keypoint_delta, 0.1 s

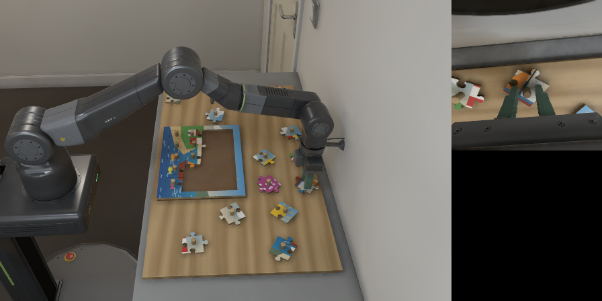R 233 942 902, 0 100 0, 4 0 -100, 27. Base. Camera 975, 0 67 74, 100 1 0

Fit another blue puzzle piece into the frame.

R500500500501501473499501527 B500500500
